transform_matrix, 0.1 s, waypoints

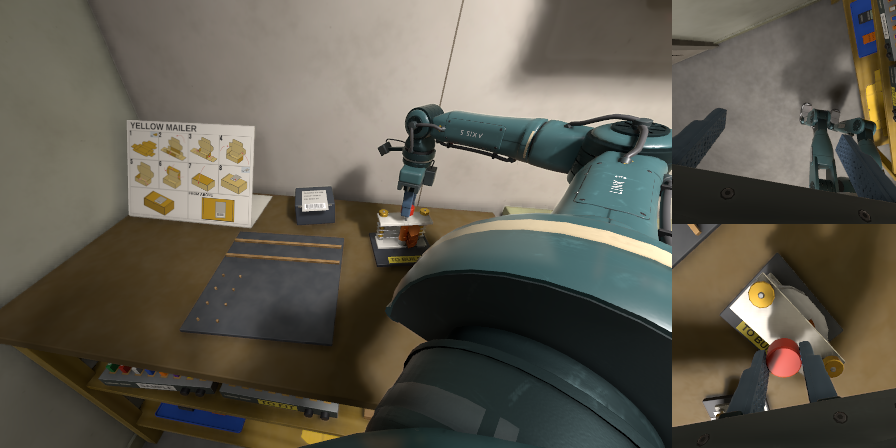R 323 -597 136, -1 1 -100, 26 -96 -1, 31. L 402 421 359, 0 0 -100, 0 -100 0, 110. Base. Head -48 37. Camera 87 -65 501, 53 -59 -60, -74 -67 0
right matrix: 0.965 0.263 -0.005 0.323 0.263 -0.965 0.007 -0.597 -0.003 -0.008 -1.000 0.136; gripper: 0.031
left matrix: 1.000 0.000 0.000 0.402 0.000 -1.000 0.000 0.421 0.000 0.000 -1.000 0.359; gripper: 0.110
base: 0.000 0.000 0.000
head: -0.838 0.645

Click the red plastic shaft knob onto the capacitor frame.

right matrix: 0.965 0.263 -0.006 0.323 0.263 -0.965 0.007 -0.597 -0.004 -0.009 -1.000 0.127; gripper: 0.021
head: -0.831 0.645
